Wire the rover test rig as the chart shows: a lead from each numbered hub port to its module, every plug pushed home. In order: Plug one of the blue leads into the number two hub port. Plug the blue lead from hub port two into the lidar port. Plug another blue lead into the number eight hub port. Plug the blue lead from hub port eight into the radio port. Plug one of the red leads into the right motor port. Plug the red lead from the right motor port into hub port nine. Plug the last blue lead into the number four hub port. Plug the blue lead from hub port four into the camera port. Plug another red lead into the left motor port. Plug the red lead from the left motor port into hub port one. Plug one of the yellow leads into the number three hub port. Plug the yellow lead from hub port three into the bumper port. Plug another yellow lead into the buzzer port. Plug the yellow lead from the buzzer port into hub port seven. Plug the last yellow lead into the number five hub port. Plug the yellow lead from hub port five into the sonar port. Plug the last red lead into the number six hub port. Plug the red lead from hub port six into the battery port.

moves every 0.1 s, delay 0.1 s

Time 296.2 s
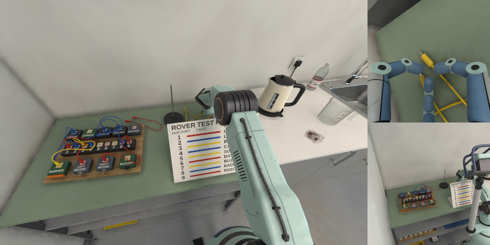C547 R549670428533585541447553433022t500481632i517509632m484509632e539572329

R501509502
R501507501
hold
hold
hold
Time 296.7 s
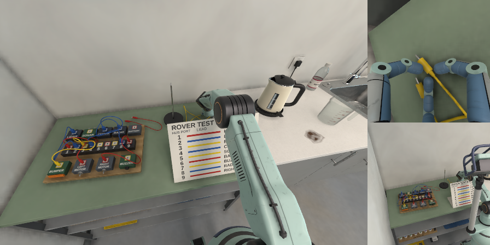C547 R550674429533585541447553434022t500481632i517509632m484508632e539574330

R500503500m499502501
Ri500501501
R500504500
hold
Rm499503501
Ri500502501
Rt500505500i496499501m504500501
Rm504499501
hold
Rt500499500i495498500m505499500
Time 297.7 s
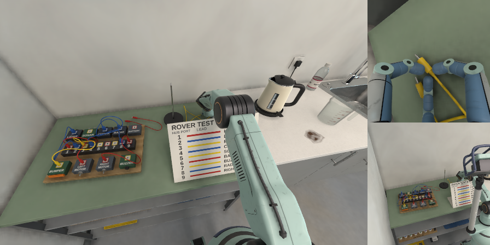C547 R549674429533585542447553434015t500484632i513507633m487507633e539574330

Ri495498500m505498500
Ri495498500m505498500
Ri500501500m505498500
Rt500501500i497499498m502500499
Rt500505498i493497495m506498495
